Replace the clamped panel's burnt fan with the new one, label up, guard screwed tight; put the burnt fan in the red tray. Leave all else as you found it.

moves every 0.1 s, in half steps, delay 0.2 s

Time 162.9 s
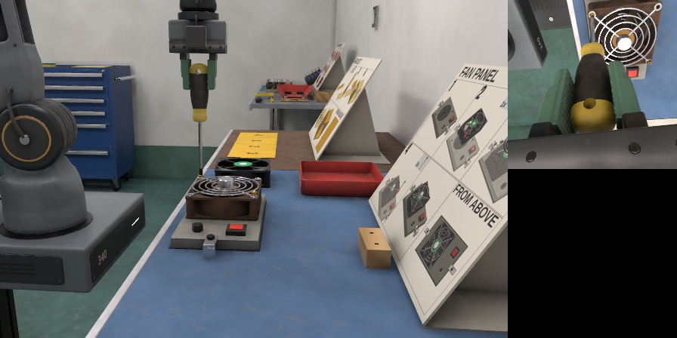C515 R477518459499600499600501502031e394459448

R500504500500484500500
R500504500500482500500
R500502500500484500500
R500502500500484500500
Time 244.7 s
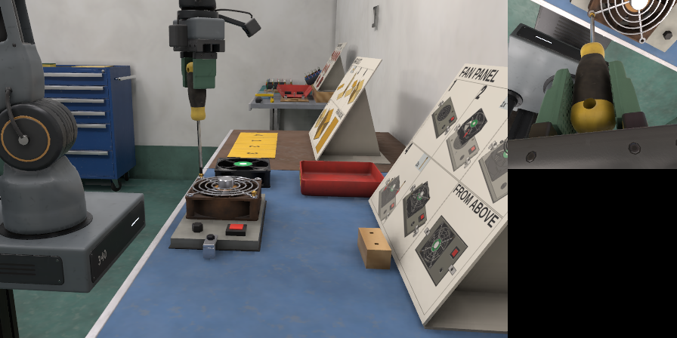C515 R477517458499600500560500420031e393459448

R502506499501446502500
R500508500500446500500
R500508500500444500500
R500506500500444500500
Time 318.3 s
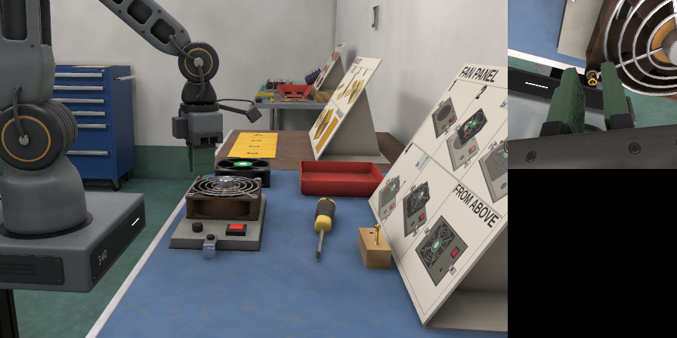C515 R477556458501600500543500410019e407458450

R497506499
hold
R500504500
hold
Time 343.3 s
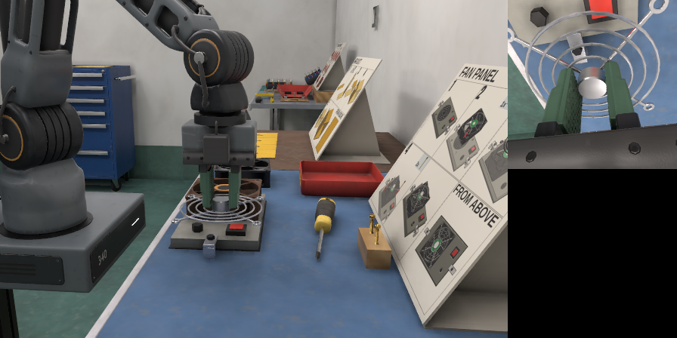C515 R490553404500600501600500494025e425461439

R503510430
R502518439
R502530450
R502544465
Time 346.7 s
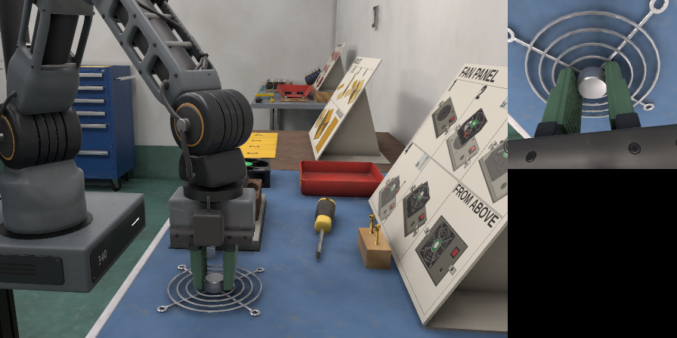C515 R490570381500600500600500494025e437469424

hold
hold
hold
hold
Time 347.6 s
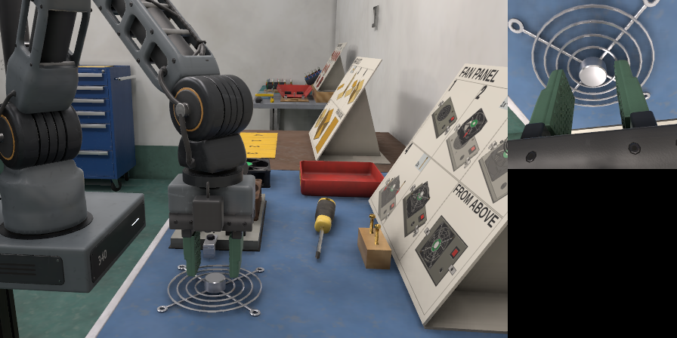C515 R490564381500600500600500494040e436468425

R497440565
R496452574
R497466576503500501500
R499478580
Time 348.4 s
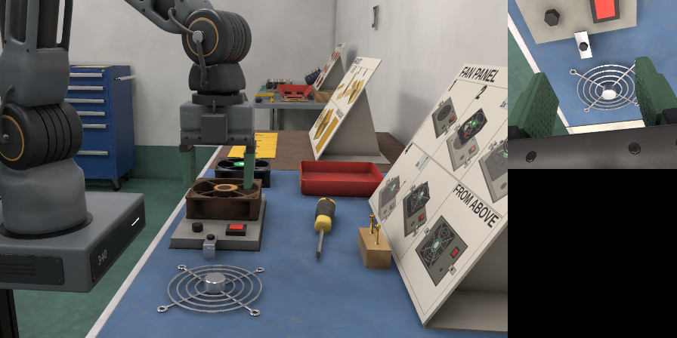C515 R489546411500600501600500494072e421459442

R501492585
R502494572
R501496553
R500500528
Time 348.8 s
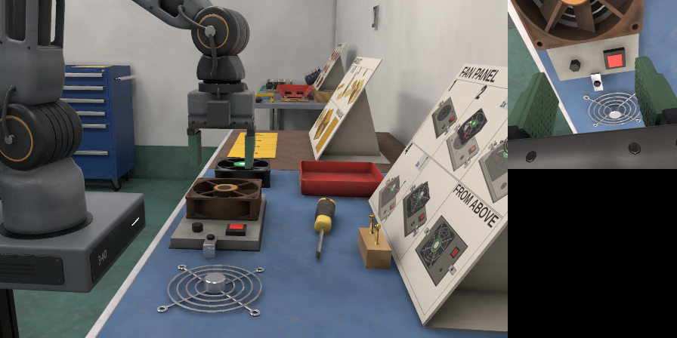C515 R489544430500600501600500494072e415458447

hold
hold
R502500499
R501502502500500500492
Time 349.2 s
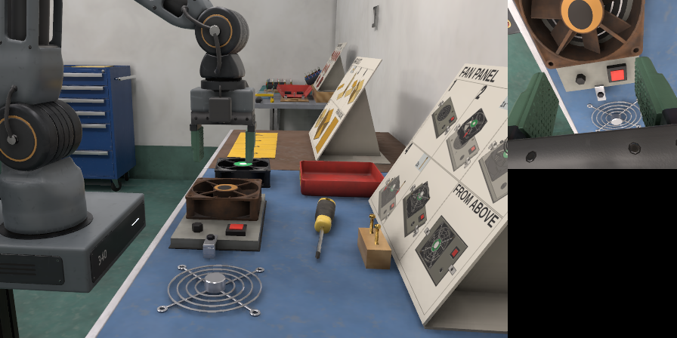C515 R489544435500600501600500494072e413458448

R501510508
R500518517
R498526529500500500492
R497532536500500500494
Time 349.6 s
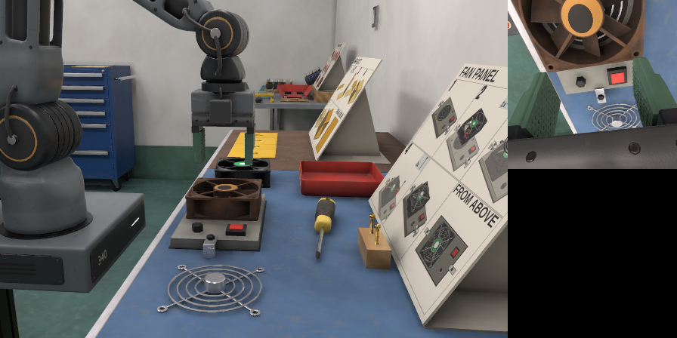C515 R489545436500600501600500494064e414458448

R498538535
R500540528
R500534517
R499526509
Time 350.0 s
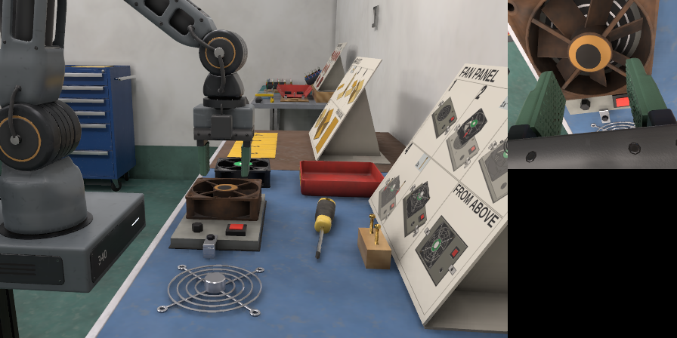C515 R489553443500600501600500494058e416458449

R500514504
hold
hold
hold
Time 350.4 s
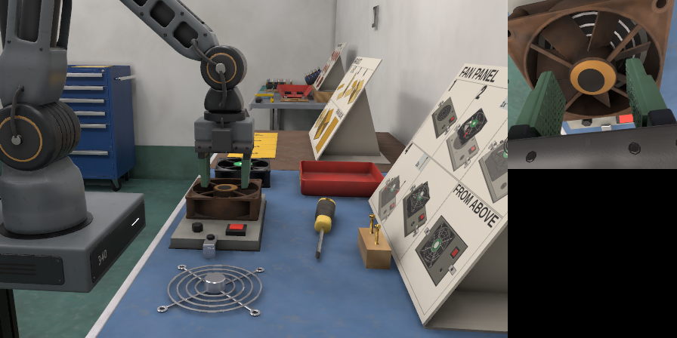C515 R489557445500600501600500494058e419459449

hold
R499504498
R499506498
R499506498
R500506500
R500506500
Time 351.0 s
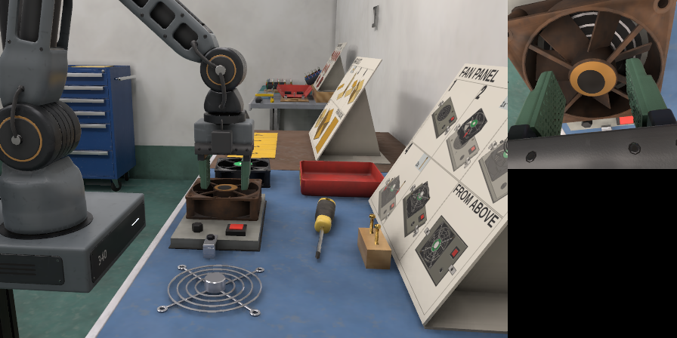C515 R489558445500600501600500494058e420459449

R500506500
R500506500
R503506501
hold
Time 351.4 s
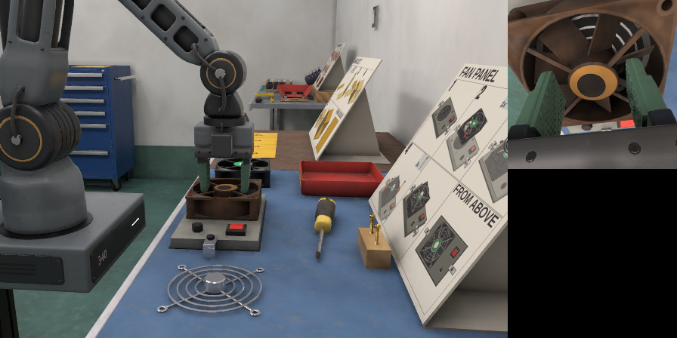C515 R488560445500600501600500494058e421459449

R500502500
hold
hold
hold
R500500500500500500460
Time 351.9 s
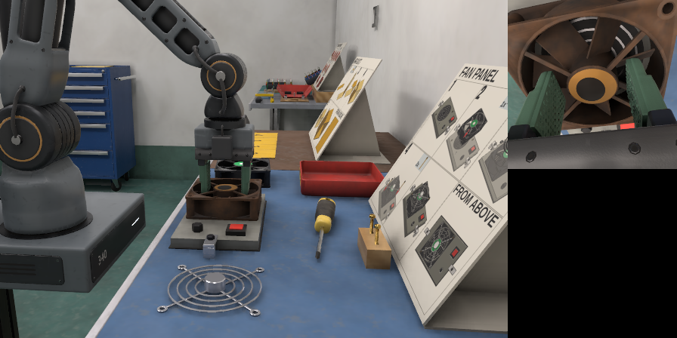C515 R489560445500600501600500494058e421459449

R500500500500500500460
R500500500500500500460
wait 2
R500500500500500500460
R500500500500500500490
R500500500500500500490
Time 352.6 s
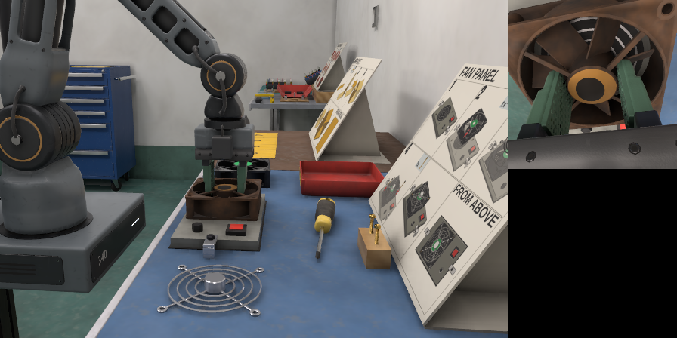C515 R489560445500600501600500494044e421459449

R500500500500500500490
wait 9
R500498500
R499496498
R499494498
R499492498
R499490498
R499488498
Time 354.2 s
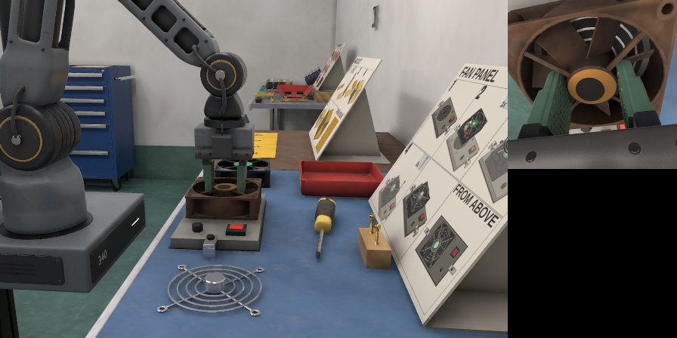C515 R489560445500600501600500494043e421459449

R499486498
R497486499
R498486501
R501488502
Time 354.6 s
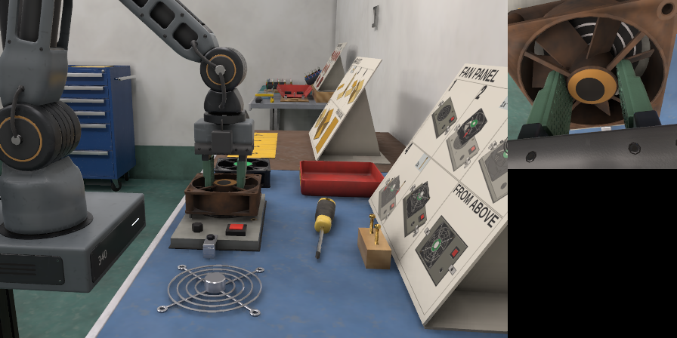C515 R489558444500600501600500494043e420459449

R501486502
R501486502
R501490502
hold
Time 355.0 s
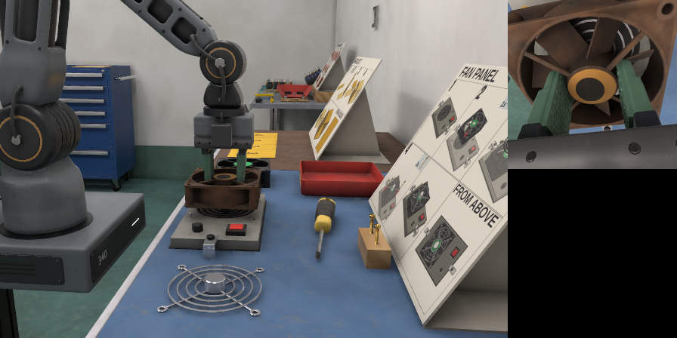C515 R488555445500600501600500494043e418459449

hold
hold
R505488502
R512478508
R525474520
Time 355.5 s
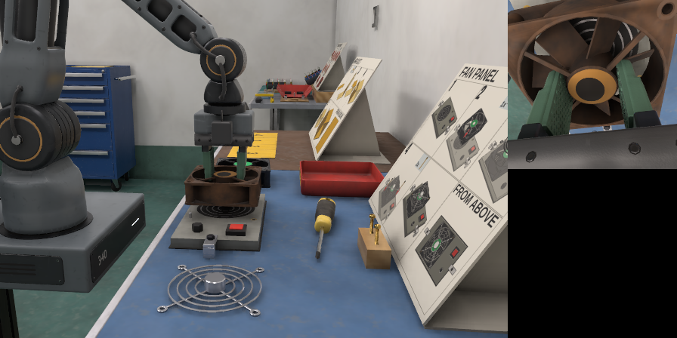C515 R489554445500600501600500494043e417459449

R536480531
R544490537
R545498539
R547498540
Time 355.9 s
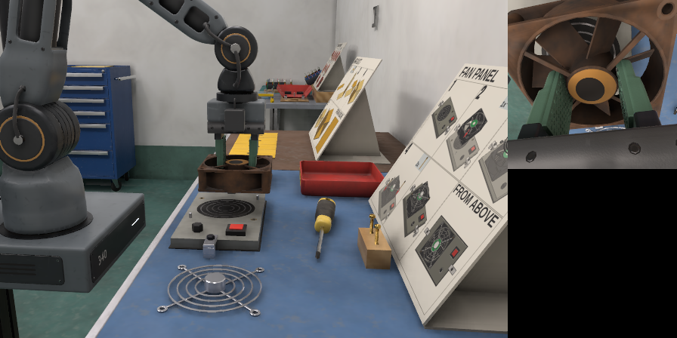C515 R495550450500600501600500494043e419459450

R548496542
R549496543
R547496544
R548498542
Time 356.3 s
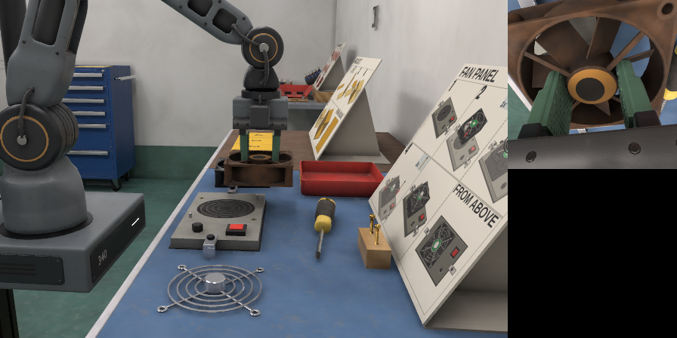C515 R505550458500600501600500494043e429461451

R550498541
R551498543
R551498543
R549500543
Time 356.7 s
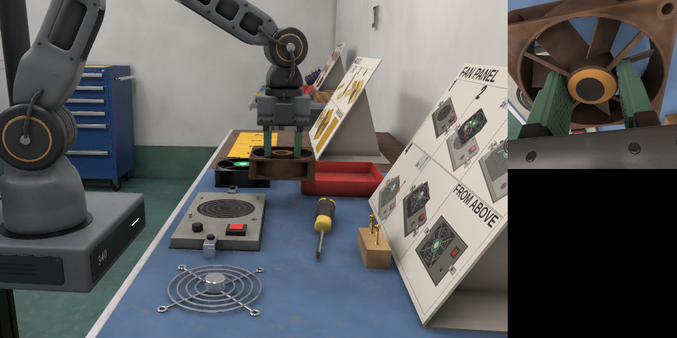C515 R516549468500600501600500494043e438465455

R547500544
R547498544
R548496542
R548498542
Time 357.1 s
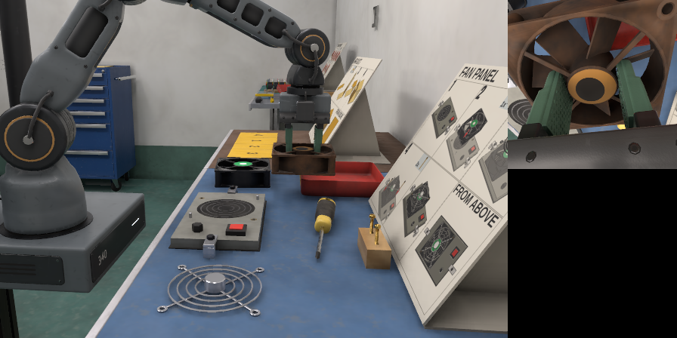C515 R526549477500600501600500494043e447470459

R551500543
R551498543
R549496543
R544508543
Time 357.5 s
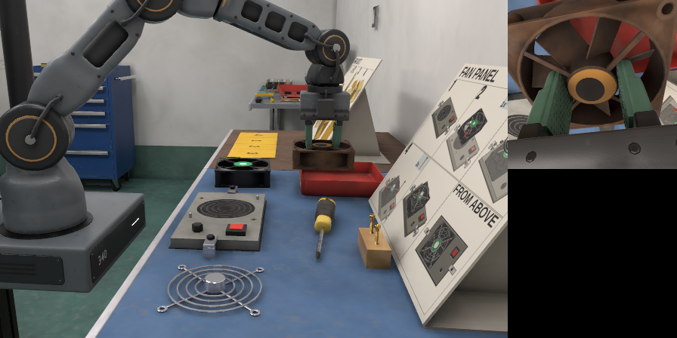C515 R537549486500600501600500494043e457477463

R540524538
R526540524
R513550512
R505546502
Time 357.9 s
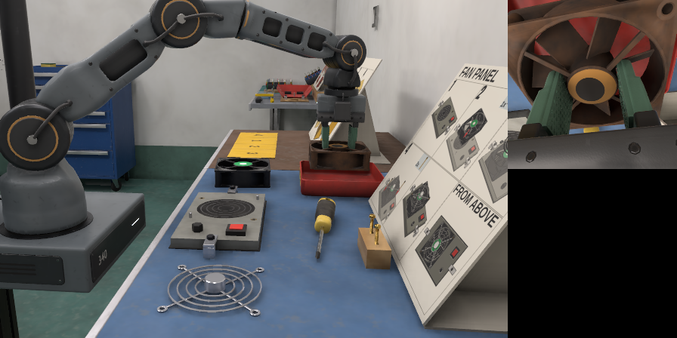C515 R546553495500600501600500494043e466488469

R501534497
R499518496
R499506498
hold
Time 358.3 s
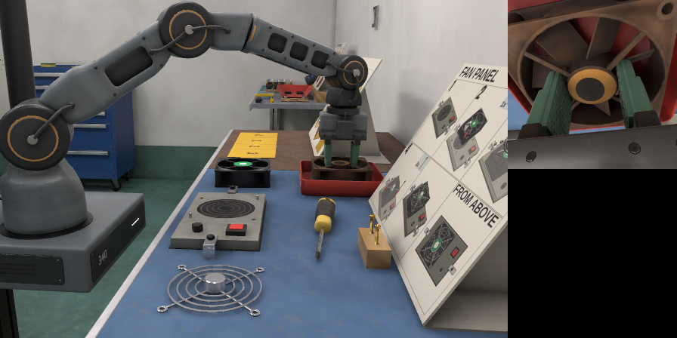C515 R547562496500600501600500494043e468492470

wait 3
R500500500
R500502500
R500502500
R498502501
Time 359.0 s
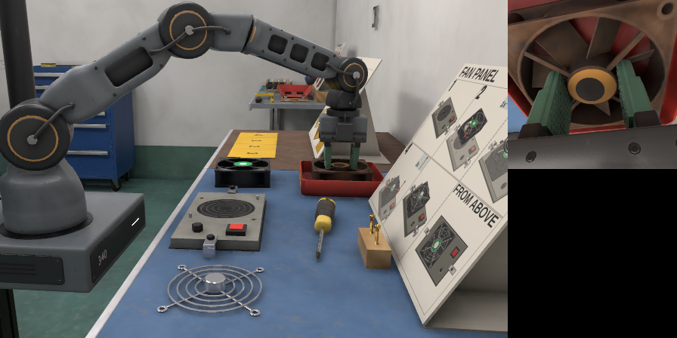C515 R547563495500600501600500494043e469493470

R500502500
R500502500
hold
R500502500
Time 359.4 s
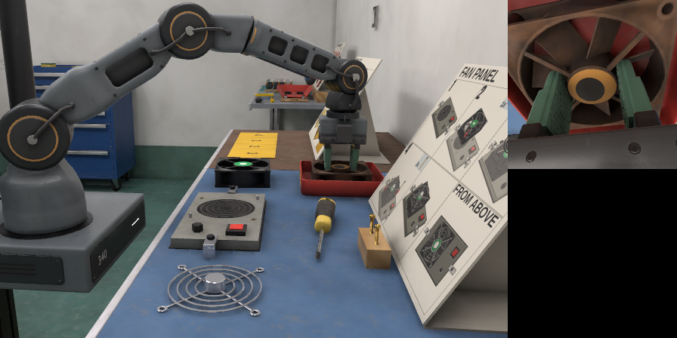C515 R547563496500600501600500494043e469493470

R500504500
R500498500
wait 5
R500500500500500500515
hold
hold
hold
hold
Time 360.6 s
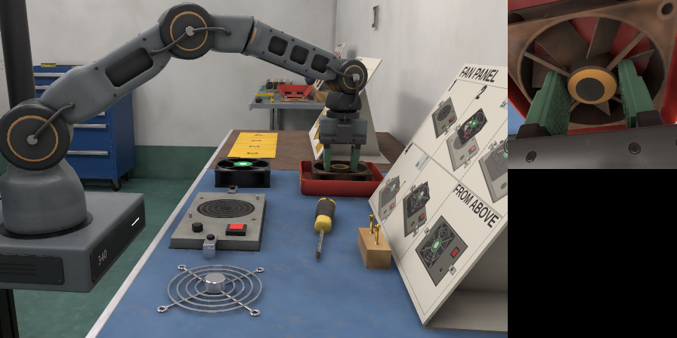C515 R547563496500600501600500494050e469493470

hold
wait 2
R499486498
R496470500
R484458502
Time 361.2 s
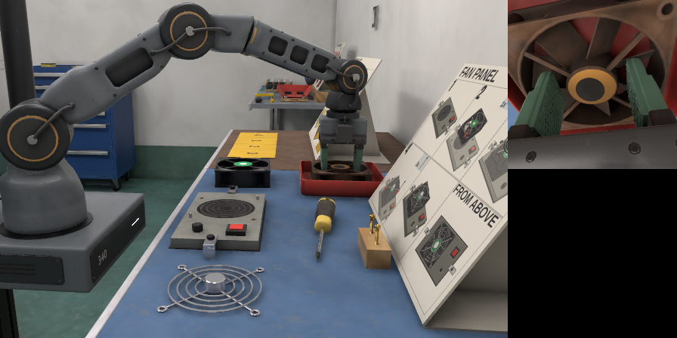C515 R547563496500600501600500494058e469493470

R470458505
R453468507
R443482507
R437492509500498500500
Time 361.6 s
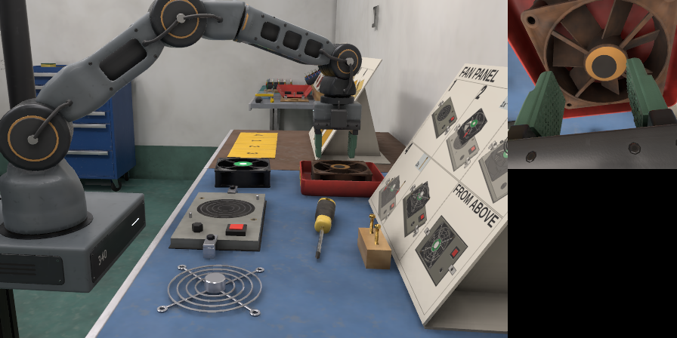C515 R543555496500600501600500494058e465488469

R435496510
R434500512500496500500
R434502512
R432500513499496503500
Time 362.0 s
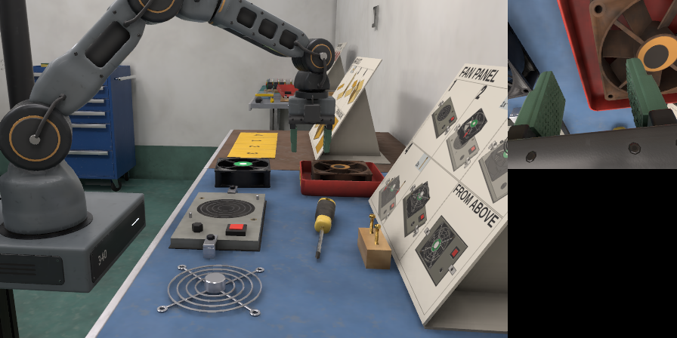C515 R529553498501600501600499495058e455478469

R433498515499496503500
R433498515500496500500
R430500514500496500500
R432502511501496502500
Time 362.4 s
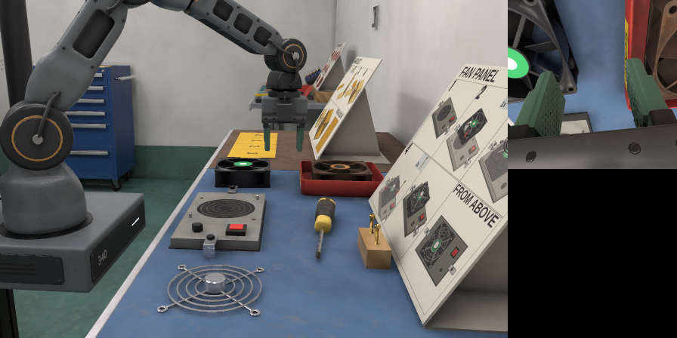C515 R515553501500600500600500498058e445471468

R438506511
R441518508
R448528503500498500500
R467532502
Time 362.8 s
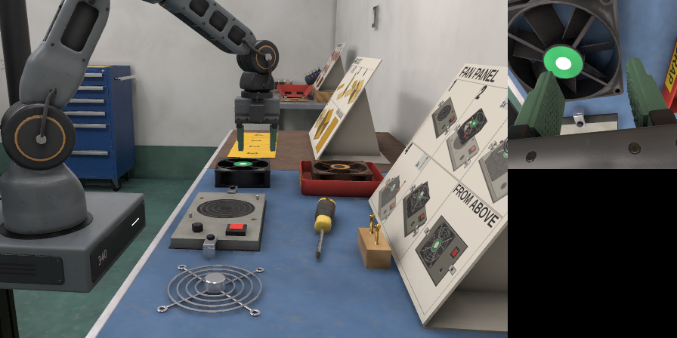C515 R500554504500600501600500500058e436466466

R485528501
R496518501
R500506500
hold
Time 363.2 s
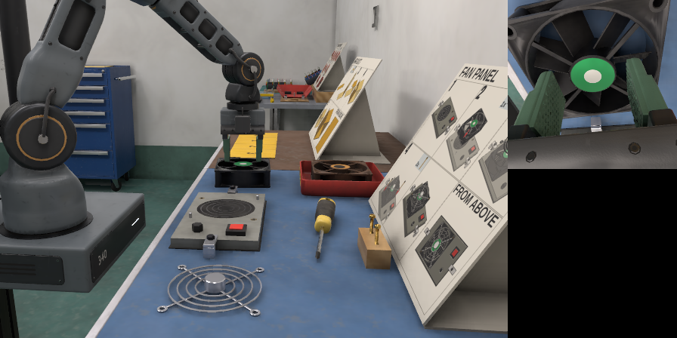C515 R494561504500600501600500501058e434465467

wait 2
R502504499
R502508499
R499510498
R497508499
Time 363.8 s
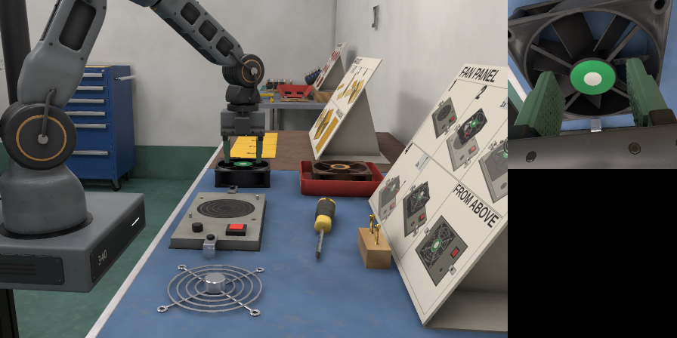C515 R494561504500600501600500501058e434465467

R500506500
R500506500
R502508499
hold
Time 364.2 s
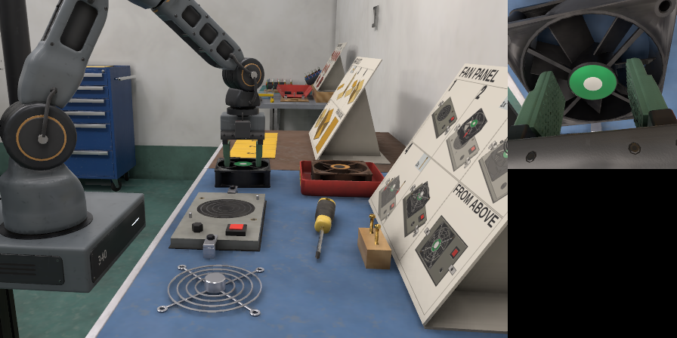C515 R494563504500600501600500501058e435465467

R500504500
hold
hold
hold
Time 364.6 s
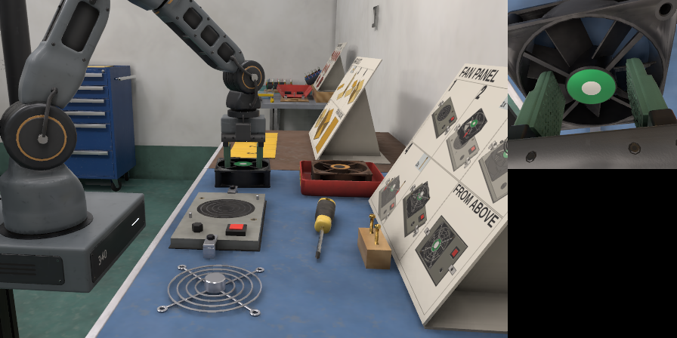C515 R495564504500600501600500501058e435466468

R499500498500500500460
R499500498500500500460
R500500500500500500460
hold
R500500500500500500460
R500500500500500500460
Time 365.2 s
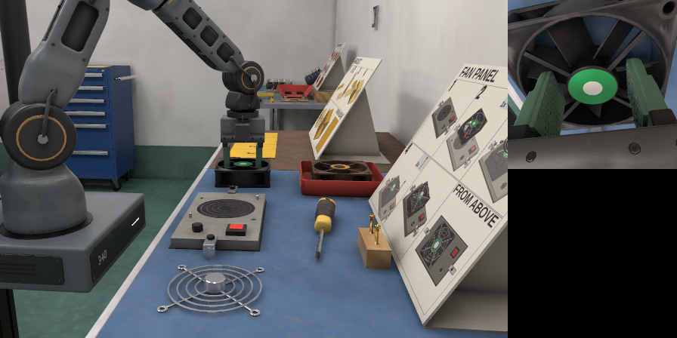C515 R494565504500600501600500501057e435466468

R500500500500500500490
R500500500500500500490
R500500500500500500490
hold
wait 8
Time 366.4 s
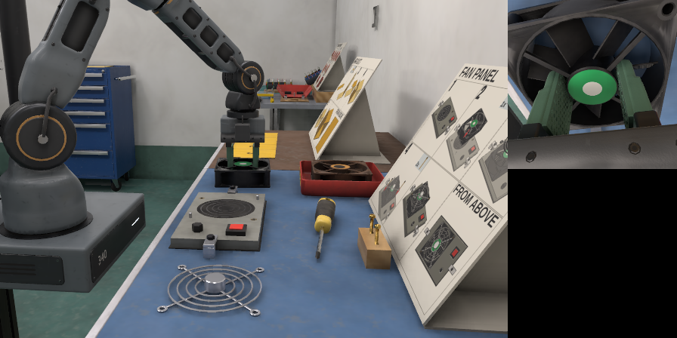C515 R494565504500600501600500501043e435466468

R500488500
R499474498
R499464485
R499458470
R499458458
R497462452
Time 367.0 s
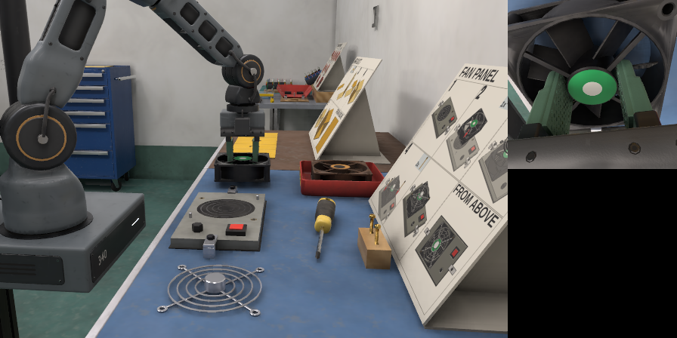C515 R494560503500600501600500501043e433464466

R494476446500502500500
R493488443
R495494442498502501500
R495496442498504501500
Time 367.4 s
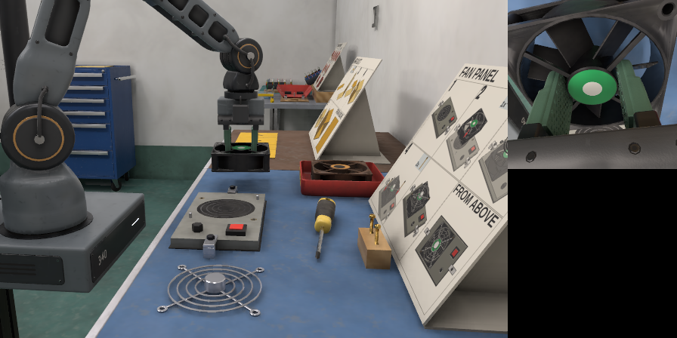C515 R493553493500600501600500501043e427461460

R493498443
R491498443500502500500
R493498443500502500500
R492498441500504500500
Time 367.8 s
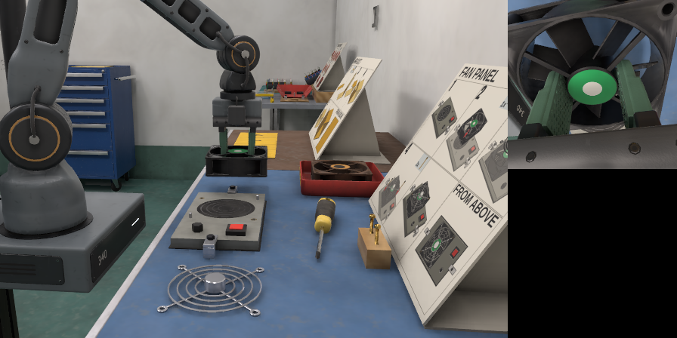C515 R492553480500600501600500499043e423460456

R494500440
R494502440
R495502442498502501500
R495500442498504501500
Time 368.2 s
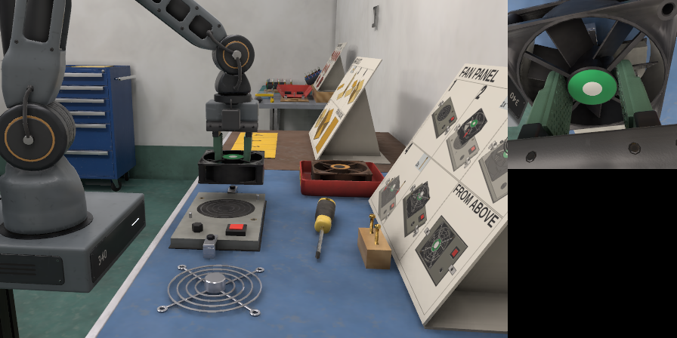C515 R491553468500600501600500497043e419459453

R496496444500504500500
R494498445
R494506446
R497516452
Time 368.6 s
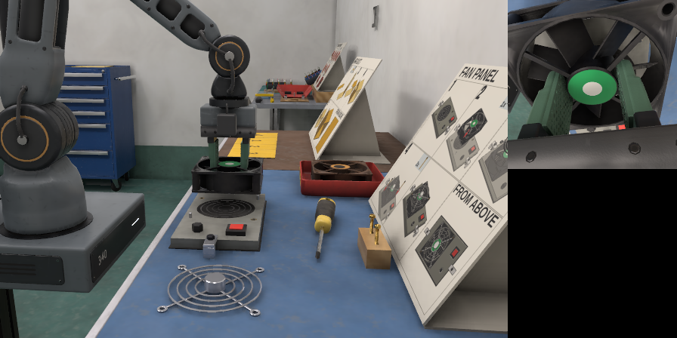C515 R490553455500600501600500495043e418459450

R499522468
R499520485
R500512496
hold
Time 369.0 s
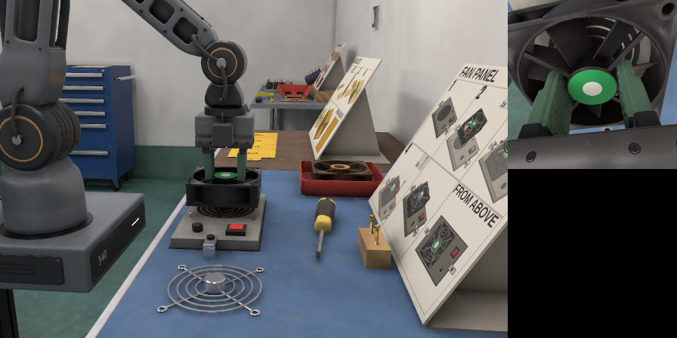C515 R489556446500600501600500494043e419459449

R500498500500502500500
hold
hold
hold
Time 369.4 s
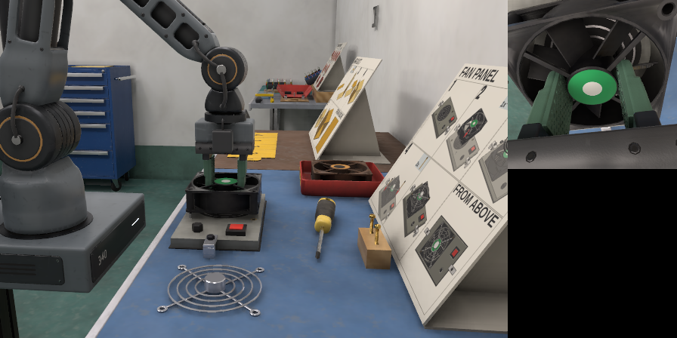C515 R489558445500600501600500494043e420459449

R499500498
R499500496
hold
hold
R502500499
